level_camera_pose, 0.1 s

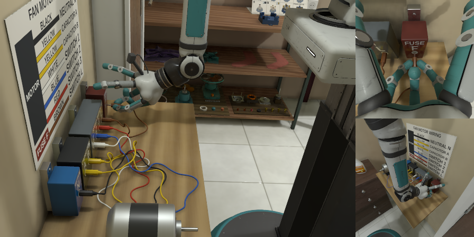R -147 505 866, -83 56 -1, 45 67 59, 85, tips 0 -119 127, 112 -36 129, 8 10 145, 12 -17 93, -11 -4 146. Base. Camera 556, 4 53 85, 100 -7 0
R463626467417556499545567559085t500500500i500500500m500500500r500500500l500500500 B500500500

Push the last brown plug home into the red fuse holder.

R462627466417556499545567559071m492493494l509506494
